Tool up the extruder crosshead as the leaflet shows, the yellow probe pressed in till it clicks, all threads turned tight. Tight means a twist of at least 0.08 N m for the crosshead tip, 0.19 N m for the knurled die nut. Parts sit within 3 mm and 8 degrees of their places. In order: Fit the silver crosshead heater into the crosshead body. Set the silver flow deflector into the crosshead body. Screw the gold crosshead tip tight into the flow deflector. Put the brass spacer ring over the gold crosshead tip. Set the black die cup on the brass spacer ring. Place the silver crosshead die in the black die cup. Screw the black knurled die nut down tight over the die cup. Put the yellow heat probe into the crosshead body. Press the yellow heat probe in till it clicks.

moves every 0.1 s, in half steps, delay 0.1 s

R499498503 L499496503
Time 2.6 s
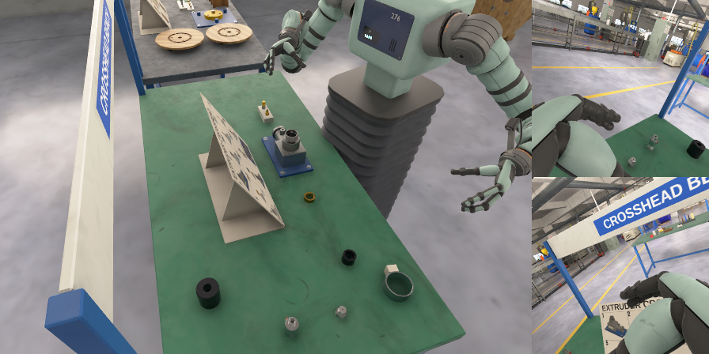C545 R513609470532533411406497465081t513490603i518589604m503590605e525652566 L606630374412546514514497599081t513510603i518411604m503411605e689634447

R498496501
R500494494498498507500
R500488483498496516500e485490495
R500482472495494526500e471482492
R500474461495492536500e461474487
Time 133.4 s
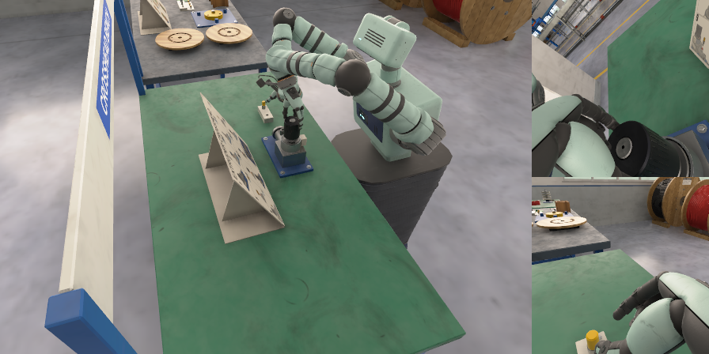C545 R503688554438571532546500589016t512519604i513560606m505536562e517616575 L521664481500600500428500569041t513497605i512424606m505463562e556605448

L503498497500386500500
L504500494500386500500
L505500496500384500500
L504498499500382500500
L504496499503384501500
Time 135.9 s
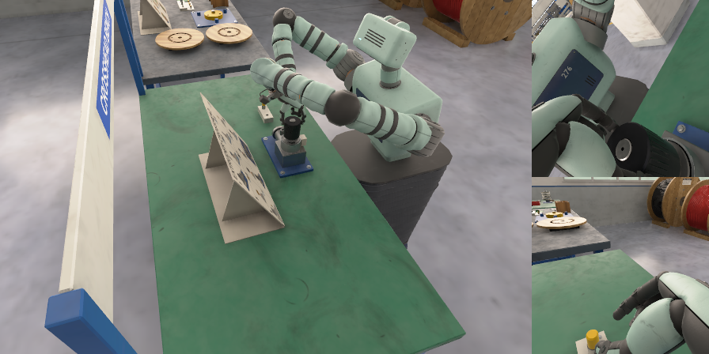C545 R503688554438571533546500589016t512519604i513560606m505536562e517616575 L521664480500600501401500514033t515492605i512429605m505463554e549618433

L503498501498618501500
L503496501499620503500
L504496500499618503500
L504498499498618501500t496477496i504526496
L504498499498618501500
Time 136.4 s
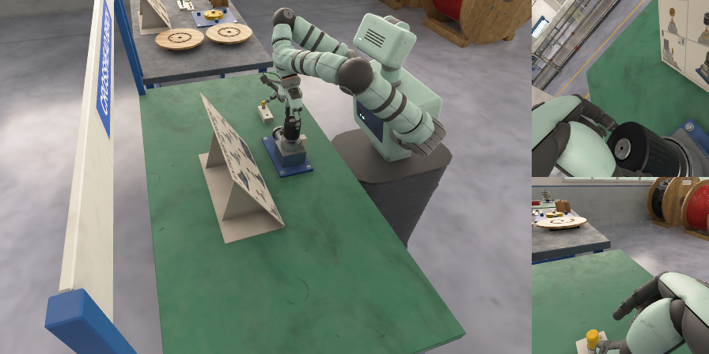C545 R503688554438571532546500589016t512519604i513560606m505536562e517616575 L521664480501600500469500595033t515491605i512429605m505462552e557603448

L504496499501618502500
L502496499503620501500
L502498499503618501500e516498414
L504496499503618501500t502477496
L504496499503618501500
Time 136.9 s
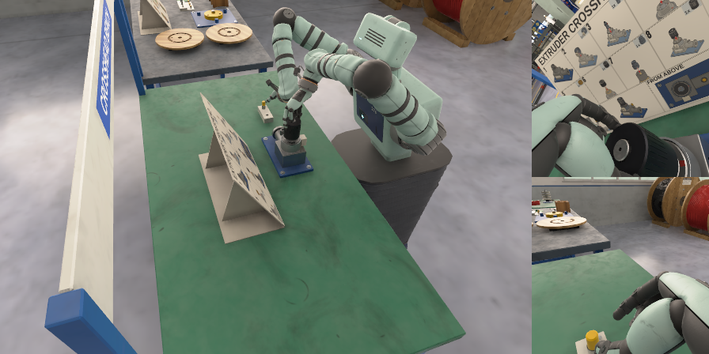C545 R503688554438571532546500589016t512519604i513560606m505536562e517616575 L521664480501600500572500569033t510491604i514428606m505462552e564597433

L502498499502616499500
L503498501502616499500
L503496501502612499500
L502496499503586501500t504476496i501526495
L502496499503554501500
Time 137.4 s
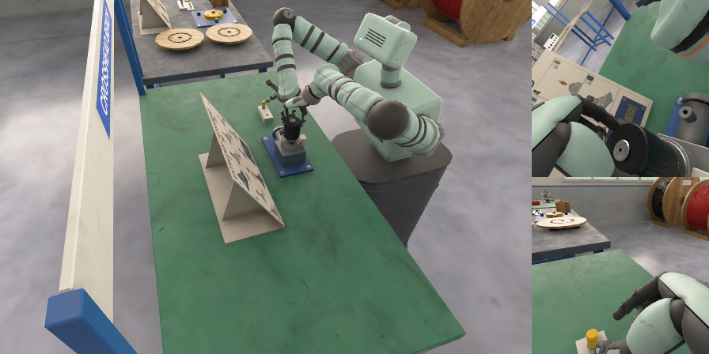C545 R503688554438571532546500589016t512519604i513560606m505536562e517616575 L521664480500600500595500470034t511492604i514429606m505462552e569607406

L503496501500526500500
hold
hold
L503496501500504500500t501481498i502519498
L503496501500510500500t500494500i500507500
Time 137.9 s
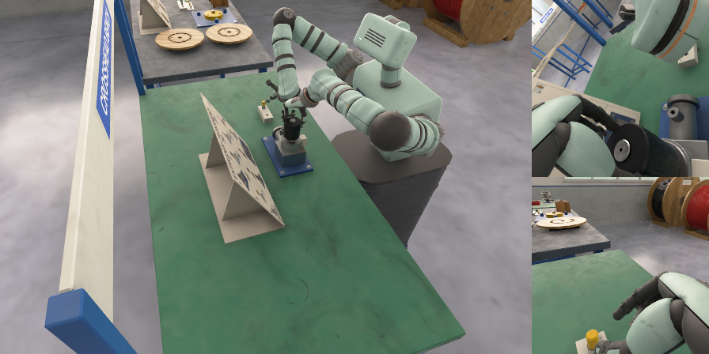C545 R503688554438571532546500589016t513519604i513560606m505536562e517616575 L521664480500600500588500453034t513492605i513429605m505462552e570611400

Lt500501500i500499500
L503496501500500500500t500501500i500499500
L503498501500480500500t500501500i500498500
L503498501500456500500t500502500i500498500
L503498501499424498500t500505500i500496500m500500502
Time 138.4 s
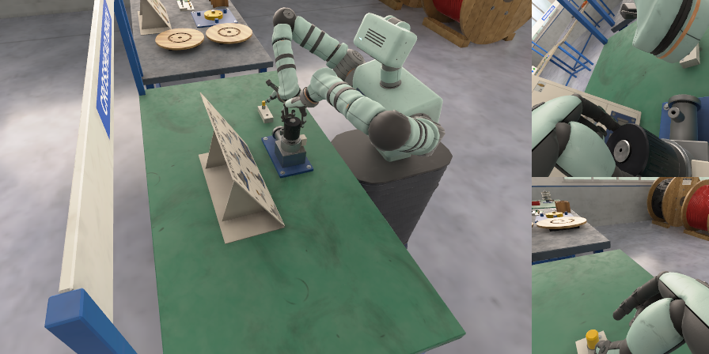C545 R503688554438571532546500589016t512519604i513560606m505536562e517616575 L521664480500600500591500459038t513495605i512426605m505462552e569611401

L503498501499398498500t500504500m500501505
L503496501498384501500t500502500i500499500
L503496501498382501500m500500505
L502498499498382501500t500499500m500500505
L502498499498382501500
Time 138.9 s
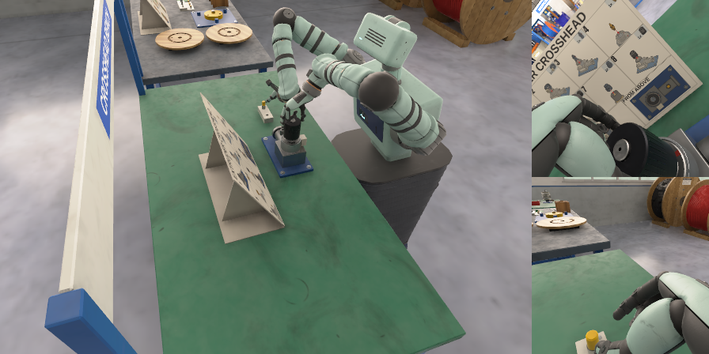C545 R503688554438571532546500589016t512519604i513560606m505536562e517616575 L521664480501600501584499554043t513499605i512424605m505463558e565599422

L504496499498382501500m500500503
L504496499498382501500
L504498499497384499500
L502498499497384499500
L502498499500384500500
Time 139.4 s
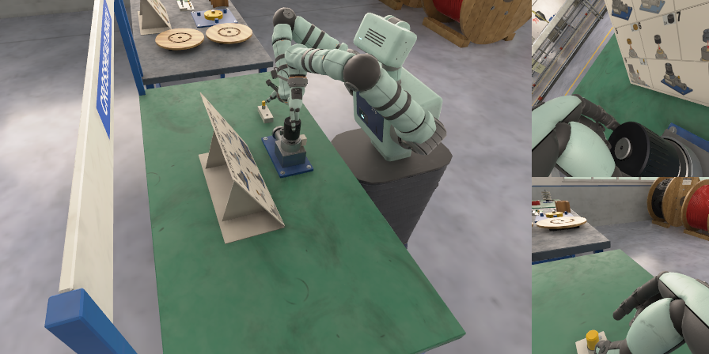C545 R503688554438571532546500589016t512519604i513560606m505536562e517616575 L521664480500600500487500599042t513498605i512424605m505463562e560599445

L504498499501386502500e465544498
L503498497500386500500
L503498497500384500500
L503498497500384500500
L503500497500384500500
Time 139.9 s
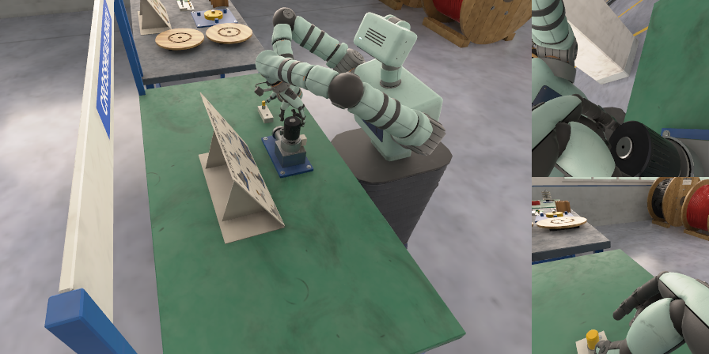C545 R503688554438571532546500589016t513519604i513560606m505536562e517616575 L521664481500600500405500532042t513498605i512424605m505463562e552611442

L503500497500384500500
L506498498500384500500
L506496500500384500500
L504496500503384501500
L504496500503382503500
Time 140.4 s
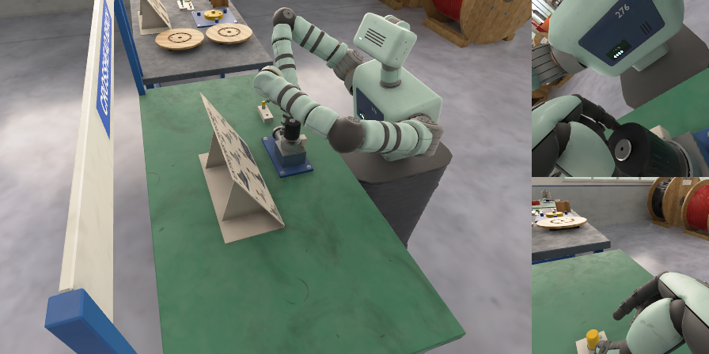C545 R503688554438571532546500589016t512519604i513560606m505536562e517616575 L521664480501600498429499429042t513498605i512424605m505463562e550627416

L504496500501386502500t500498500i500502500
L503496501503412501500t500496500i500504500
L503496501503442503500i500504500
L503496501501472502500t500496500i500505500
L503496501500492500500t500497500i500499500
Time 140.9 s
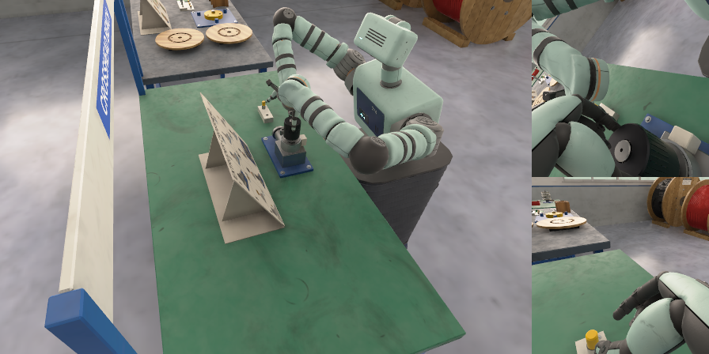C545 R503687554437571532546500589016t512519604i513560606m505536562e517616575 L521664480500600500503500400037t513495605i512427605m505463562e561628399

L501498502t500501500i500501500
L503498501501504502500t500492500i501510500m500501499
L503498501501518502500t501481498i502519498m500500497
L503498501500538500500t501475497i502525496
L503498501500572500500m500500497
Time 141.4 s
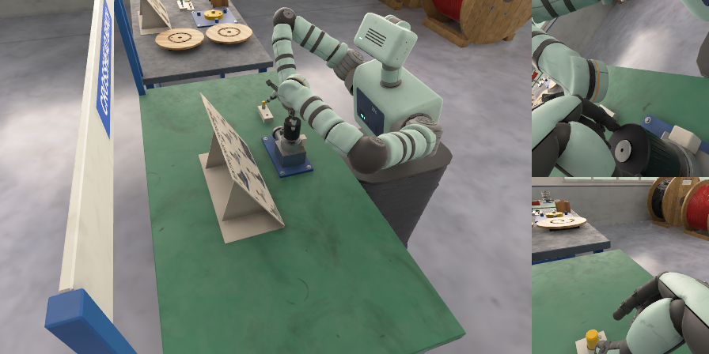C545 R503688554437571532546500589016t512519604i513560606m505536562e517616575 L521664480500600500494500400034t513493605i513430605m505463560e561628399

L502498499500602500500t501474496i503526495m500500497
L503498501500616500500i503526495
L503498501500618500500m500500497
L503498501500618500500
L503498501501618502500
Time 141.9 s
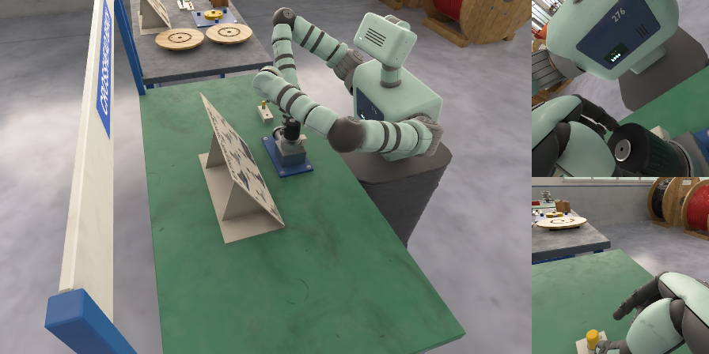C545 R503688554438571532546500589016t512519604i513560606m505536562e517616575 L521664480501600500413501450033t514492605i513430605m505463556e550627417

L503498501501616502500m500500498
L503498501499616503500
L503498501499618503500
L503498501498618501500t498475496m500499499
L502498499498620501500
